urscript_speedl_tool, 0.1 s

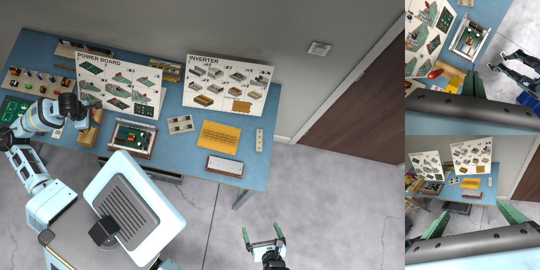R 298 1360 129, -13 57 81, 99 -1 16, 110. L -369 1434 560, 24 97 2, 7 0 -100, 2. Base. Camera 1738, 6 94 34, 100 -6 0

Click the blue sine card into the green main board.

speedl(in_tool([0.000, 0.000, 0.000, 0.00, 0.00, 0.00]), a=5) # right
rq_move(0) # right
speedl(in_tool([0.000, 0.000, 0.000, 0.00, 0.00, 0.00]), a=5) # left
rq_move(255) # left
set_base([0.012, -0.136, 0.06])
